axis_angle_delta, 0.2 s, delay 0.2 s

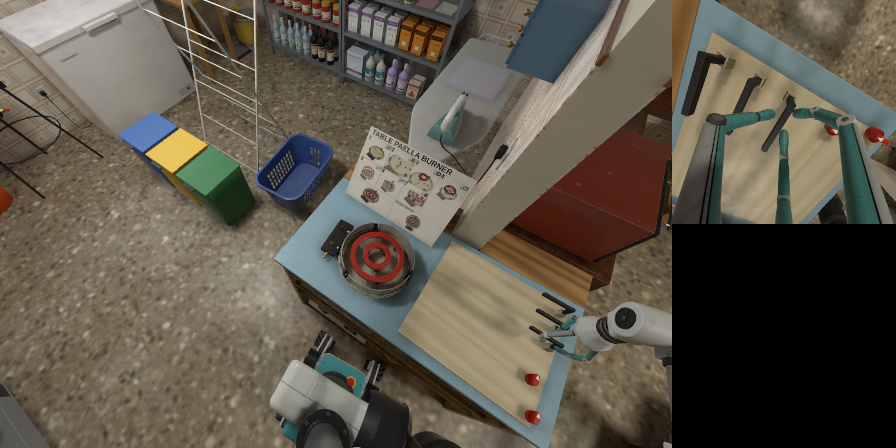R 482 -518 902, -1 -3 -100, -99 15 0, 31, tips 0 -22 199, 19 11 200, -19 11 199. Base. Camera 105 19 1799, 42 23 -88, 47 -88 -1

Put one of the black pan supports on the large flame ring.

position: 0.0 0.0 0.0; gripper: 1.5; thumb: 0.0 1.2 -0.1; index: -0.6 -0.3 0.0; middle: 0.6 -0.3 0.0
base: 0.0 0.0 0.0
